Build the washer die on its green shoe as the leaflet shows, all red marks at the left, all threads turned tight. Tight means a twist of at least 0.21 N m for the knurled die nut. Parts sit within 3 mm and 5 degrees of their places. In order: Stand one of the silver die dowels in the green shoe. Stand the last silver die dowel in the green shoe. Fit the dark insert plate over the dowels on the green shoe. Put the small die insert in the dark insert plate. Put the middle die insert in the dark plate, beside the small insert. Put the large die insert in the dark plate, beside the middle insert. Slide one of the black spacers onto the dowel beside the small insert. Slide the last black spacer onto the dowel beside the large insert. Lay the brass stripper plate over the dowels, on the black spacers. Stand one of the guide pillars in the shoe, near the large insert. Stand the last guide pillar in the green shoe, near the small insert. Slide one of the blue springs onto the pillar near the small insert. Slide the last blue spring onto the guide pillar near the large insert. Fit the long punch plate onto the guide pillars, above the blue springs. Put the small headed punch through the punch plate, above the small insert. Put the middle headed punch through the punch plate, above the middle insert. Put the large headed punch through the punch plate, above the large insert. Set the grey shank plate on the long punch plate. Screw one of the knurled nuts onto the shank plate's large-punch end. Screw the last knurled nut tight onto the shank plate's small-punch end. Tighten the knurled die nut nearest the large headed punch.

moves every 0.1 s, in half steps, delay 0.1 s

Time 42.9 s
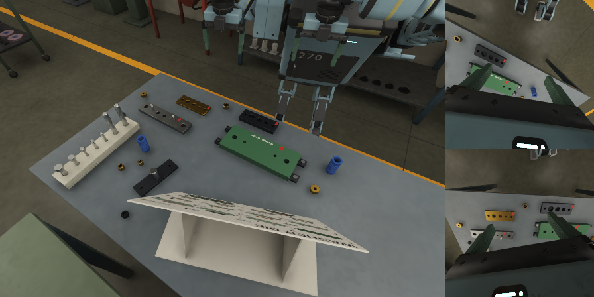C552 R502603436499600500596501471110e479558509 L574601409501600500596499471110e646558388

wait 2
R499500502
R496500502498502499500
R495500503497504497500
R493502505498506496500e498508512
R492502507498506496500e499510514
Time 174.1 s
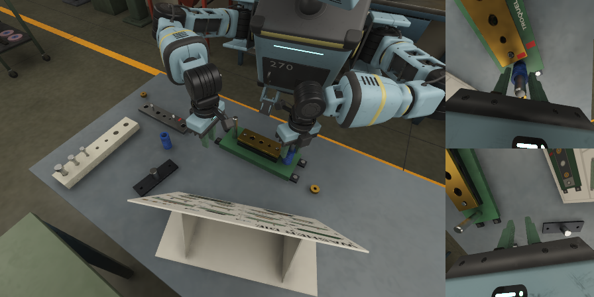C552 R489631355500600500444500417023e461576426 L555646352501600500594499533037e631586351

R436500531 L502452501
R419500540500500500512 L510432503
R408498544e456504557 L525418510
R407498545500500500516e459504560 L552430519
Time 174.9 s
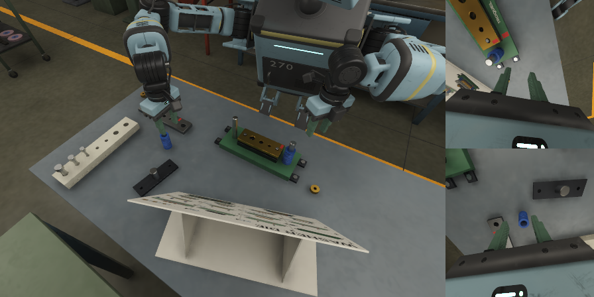C552 R455633372500600499444500417048e446578447 L574627359500600499594500533037e648577354

R470534515 L583514528e576508523
R488530506 L568516524
R496518502 L546516516
R500510500 L528516510
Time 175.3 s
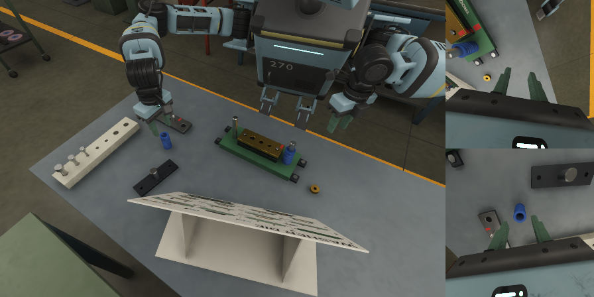C552 R449639375500600500444500417048e443582452 L591630364500600500594500533037e666579358

L512514504
R500502500 L503510500
hold
hold
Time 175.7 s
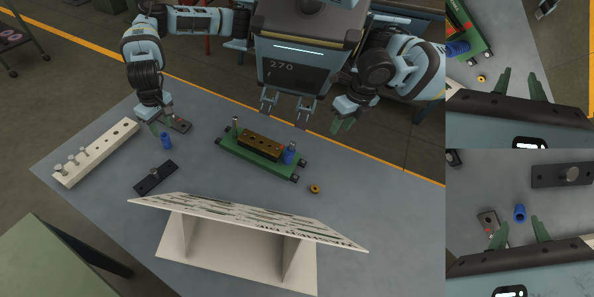C552 R449640375500600500444500417048e443583452 L593633365501600500594499533037e670582359

hold
R501512498
R500524497
R498532499
R500536500
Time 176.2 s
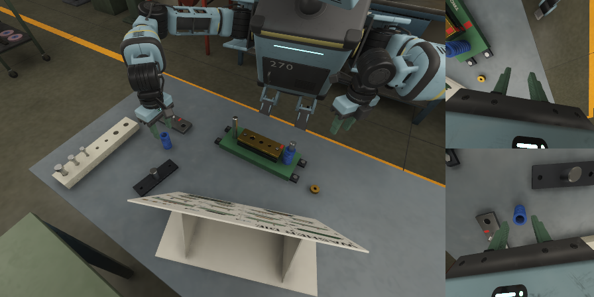C552 R449643375500600500444500417048e442584452 L593633365501600500594499533037e670582359

R500534500
R500524500
R500516500
R500508500
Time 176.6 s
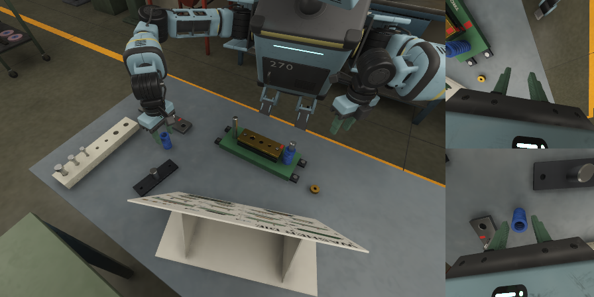C552 R449649375500600500444500417048e442587451 L593633365501600500594499533037e670582359

hold
hold
R500500500502500501460
R500500500502500501460
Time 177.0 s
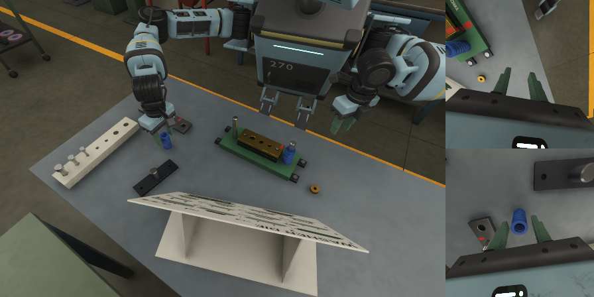C552 R449650375500600500444500417047e442587451 L593633365501600500594499533037e670582359

R500500500500500500460
hold
R500494500
R502486501
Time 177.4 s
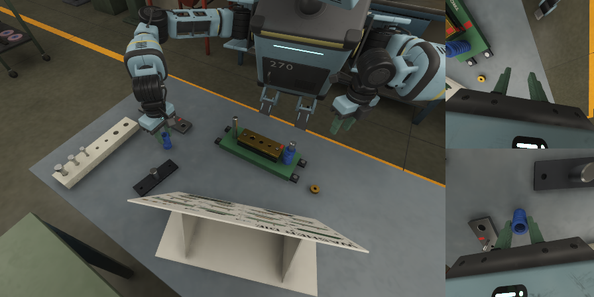C552 R449650375500600500444500417031e442587451 L593633365501600500594499533037e670582359

R519470502
R549452503e507470498
R575442506500498500500
R588442509
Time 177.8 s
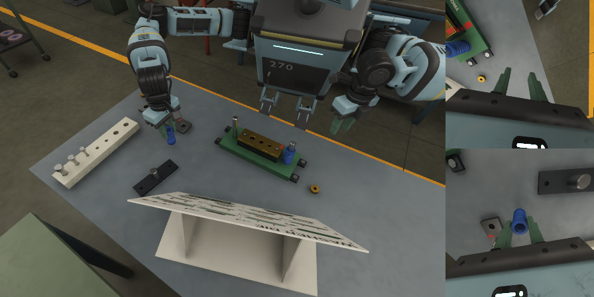C552 R456642375500600500444499417031e443584451 L593633365501600500594499533037e670582359

R592446510
R593446509
R593446509
R593446509e526462475
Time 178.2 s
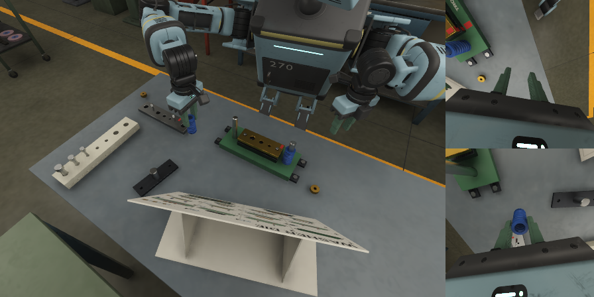C552 R476630377499600500444499417031e446577448 L593633365501600500594499533037e670582359

R593446509e531454474
R595448510
R591454509500498500500
R582462507
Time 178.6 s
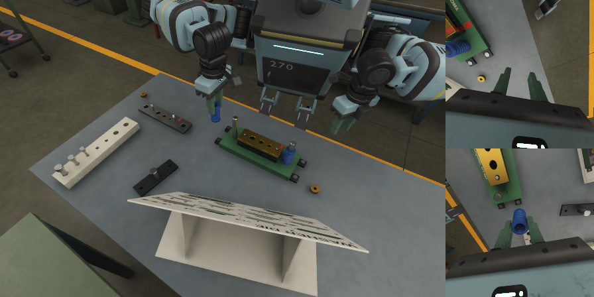C552 R495620379500600500444500417031e452568442 L593633365501600500594499533037e670582359

R567478506
R547500505
R529512503
R510512500
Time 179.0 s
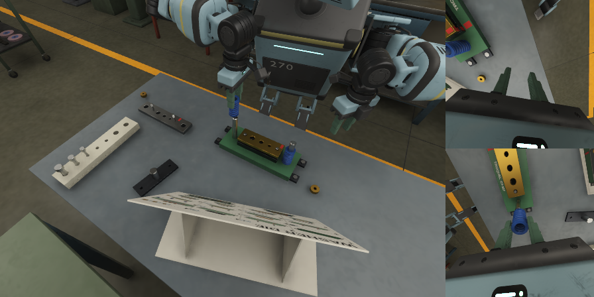C552 R510616380499600500445499416031e458564436 L594633365501600500594499533037e670582359

R503508500
R500504500
R500502500
hold
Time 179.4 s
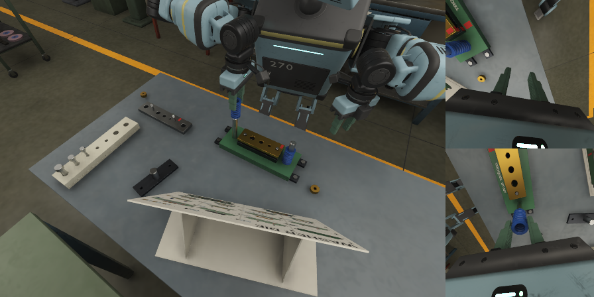C552 R511617380500600500445499416031e459564435 L593633365501600500594499533037e670582359

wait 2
R500502500
R500506500
R500508500
R500508500
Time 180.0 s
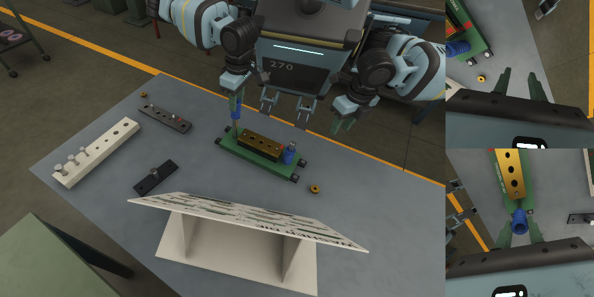C552 R511618380500600500445499416031e458565435 L593633365501600500594499533037e670582359

R500508500
R500510500
R500516500e500500500
R499522502
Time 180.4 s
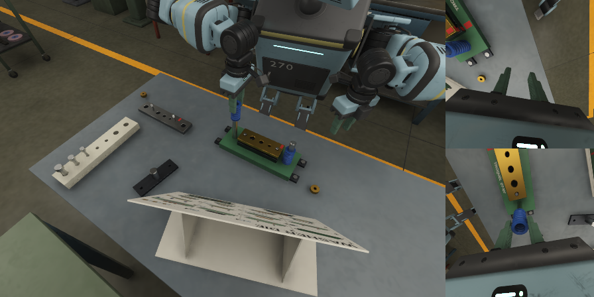C552 R511621380500600499445499416031e458566435 L593633365501600500594499533037e670582359

R500528500
R500536500
R500542500
R500546500
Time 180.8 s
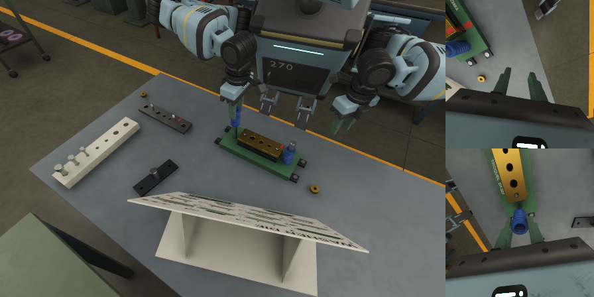C552 R511628380499600500445499416031e458568434 L593633365501600500594499533037e670582359

R499546502
R500546500
R500542500
R502540501e499512494
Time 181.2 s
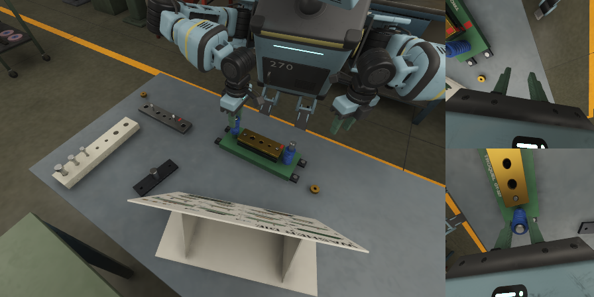C552 R511638380499600500445499416031e456573433 L593633365501600500594499533037e670582359

R502532501e501506496
R500522500
R500512500
hold
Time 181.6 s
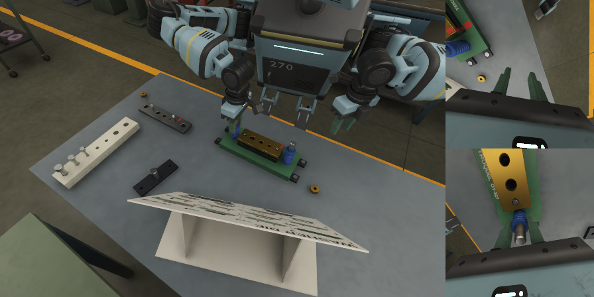C552 R511644380499600499445499416031e456575431 L593633365501600500594499533037e670582359

hold
R500504500501500498510
R500504500501500498506
R500504500500500500500
hold
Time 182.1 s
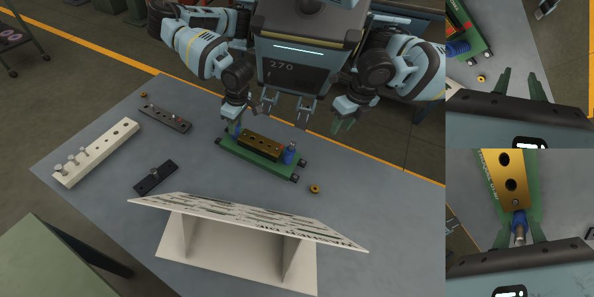C552 R511645380500600500445500416037e456576431 L593633365501600500594499533037e670582359

R500494500
R500488500
R496476502
R488462506
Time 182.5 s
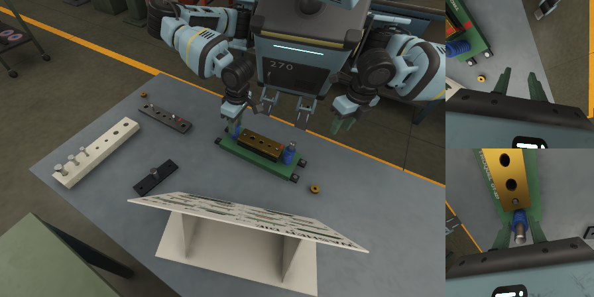C552 R511643380500600500445500416037e456575432 L593633365501600500594499533037e670582359

R465464515
R433480528
R410496538e450510575
R405504541e452512582
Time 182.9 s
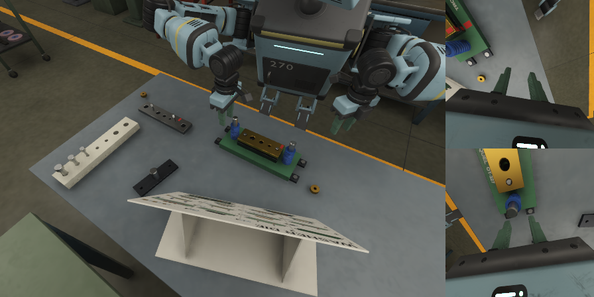C552 R501637384500600500445500416037e451574439 L594633365501600500594499533037e670582359

R408506541500502500512
R406508540
R405506539500500500516 L500500500
R406508540
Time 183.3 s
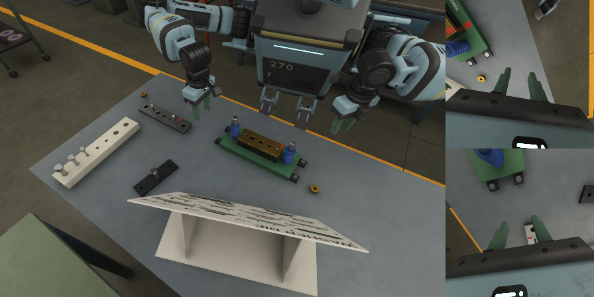C552 R480638394500600499445500417056e442578458 L593633365501600500594499533037e670582359

R406508540502500501510e481522575
R408508541e486520571
R407508538500502500503
R407514538
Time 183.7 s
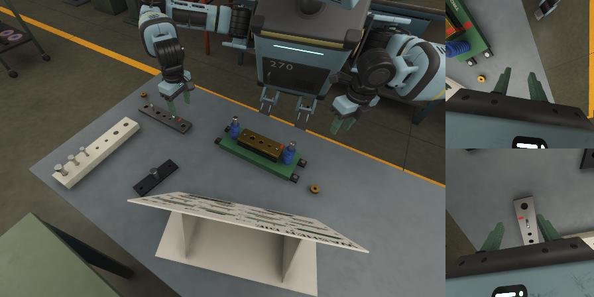C552 R459640403500600500445500417072e437584475 L593633365501600500594499533037e670582359

R417524536
R432534530
R452538521500500503500
R473538511 L500500500
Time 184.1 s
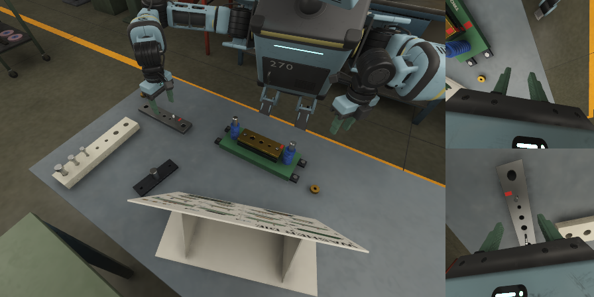C552 R442646411501600500444500417072e436591487 L593633365501600500594499533037e670582359

R489530504
R497520500
R501508498
R501504498
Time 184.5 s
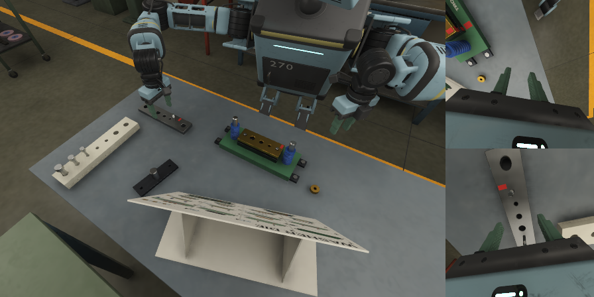C552 R440652412500600500444500417072e436593488 L593633365501600500594499533037e670582359

hold
hold
hold
R502508501
R502520501
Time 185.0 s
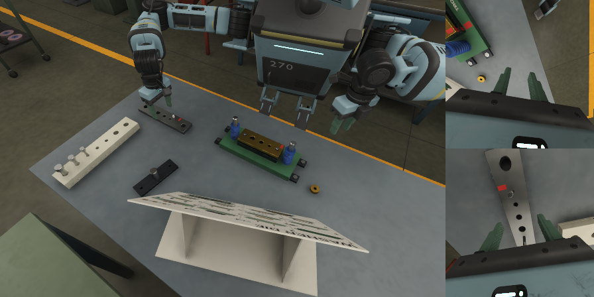C552 R440652412500600500444500417072e436593488 L593633365501600500594499533037e670582359

R502530501
R500532500
R500528500
R500522500
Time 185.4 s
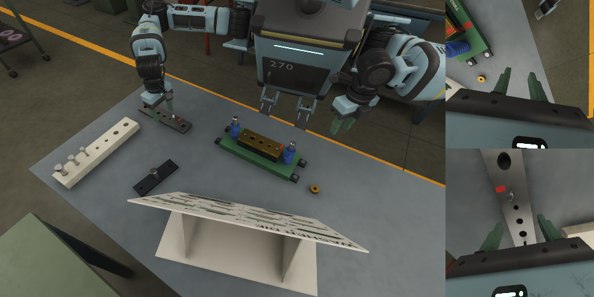C552 R440657412500600500444500417072e436595488 L593633365501600500594499533037e670582359

R500514500e501496498
R500506500
hold
hold
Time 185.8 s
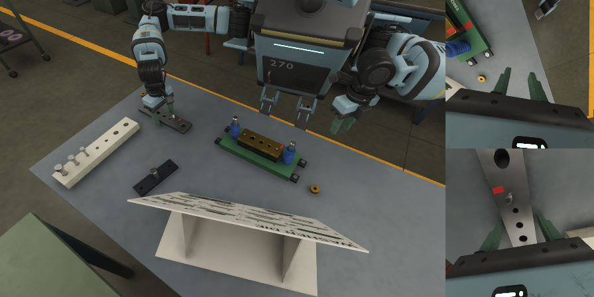C552 R440661412500600500444500417072e436594488 L593633365501600500594499533037e670581359

R500500500500502500460
R500500500500502500460
R500500500500500500460
R500500500500500500460
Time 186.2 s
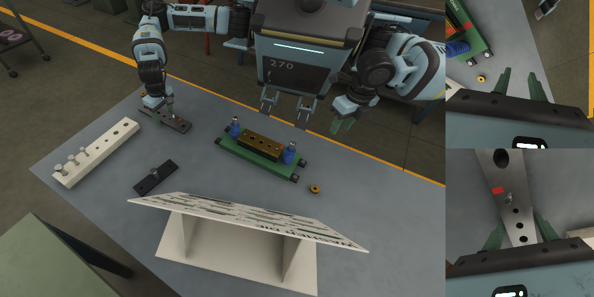C552 R440661412500600500443500418058e436594488 L593633365501600500594499533037e670581359

R500498500500500500490
R501490498500500500490
R505478494500500500490
R527462473
R553446448
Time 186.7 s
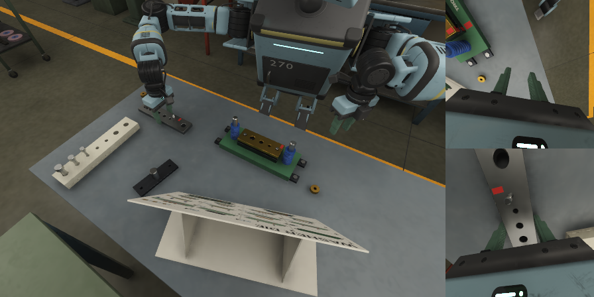C552 R441661412500600501443501418056e436594487 L593633365501600500594499533037e670581359

R571434434e506458433
R575438430
R574448431
R574456431498498499500
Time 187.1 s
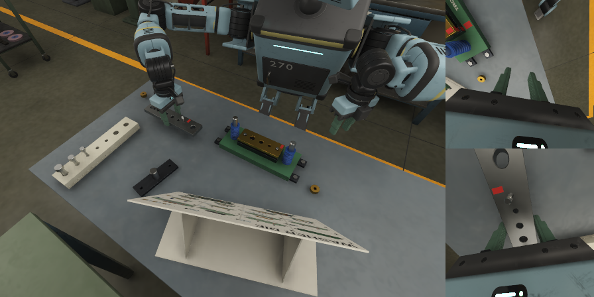C552 R452652400500600500443500418056e437587473 L593633365501600500594499533037e670582359

R575456430e528466415
R578456429e535466412
R578454432499498502500e540470416
R577456436e544472420
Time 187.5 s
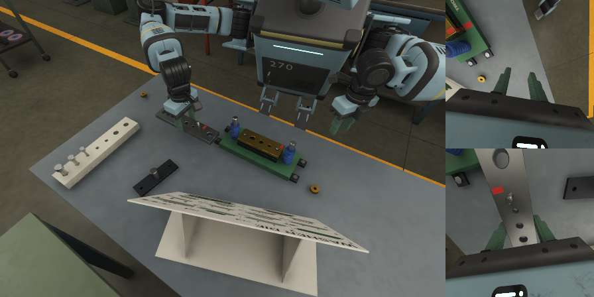C552 R470643383500600500444500417056e442581454 L593633365501600500594499533037e670581359

R580456439e548474425
R582454443e552474429
R586456448e556474434
R589454454e559474440
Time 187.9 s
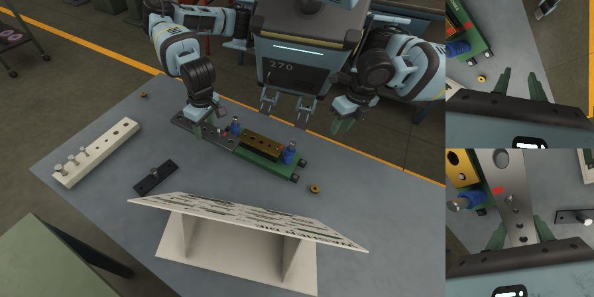C552 R488636368500600500444500417056e453576436 L593633365501600500594499533037e670582359

R595454466e560476445
R598456481e558472457
R598458502e552470467
R597464520500498500500e544472477
